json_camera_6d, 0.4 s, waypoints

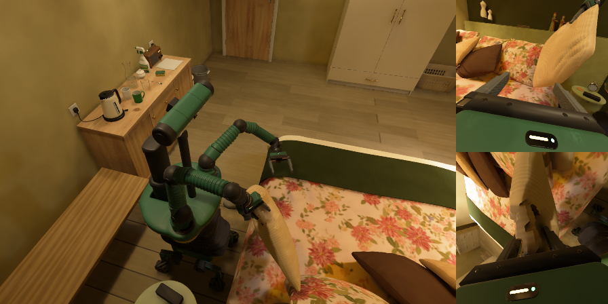R 156 279 1217, 53 47 70, -78 60 18, 57. L 350 123 1708, 9 75 -65, -99 10 -2, 110. Base. Camera 2209, -1 -70 -71
{"right": {"position": [0.156, 0.279, 1.217], "rotation": [0.339, 0.641, -0.689, -0.776, 0.605, 0.181], "gripper": 0.057}, "left": {"position": [0.350, 0.123, 1.708], "rotation": [-0.052, -0.648, -0.760, -0.994, 0.104, -0.020], "gripper": 0.110}, "base": [0.000, 0.000, 0.000]}

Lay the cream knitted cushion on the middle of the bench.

{"right": {"position": [0.139, 0.256, 1.199], "rotation": [0.309, 0.672, -0.673, -0.803, 0.564, 0.195], "gripper": 0.046}, "left": {"position": [0.350, 0.123, 1.708], "rotation": [-0.053, -0.647, -0.760, -0.994, 0.106, -0.020], "gripper": 0.110}, "base": [0.000, 0.000, 0.000]}
